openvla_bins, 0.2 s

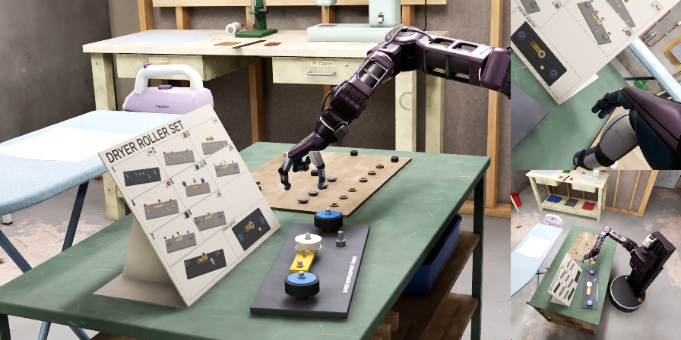R 104 31 1828, 4 96 27, -98 -1 20, 58, tips 13 4 104, 20 75 105, 5 75 106, -9 33 56, -18 33 50. Base. Camera 609, -5 -96 -27

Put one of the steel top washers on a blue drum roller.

129 126 164 129 137 130 186 128 128 128 128 128 128 128 128 128 128 128 128 128 128 128 128 128 128
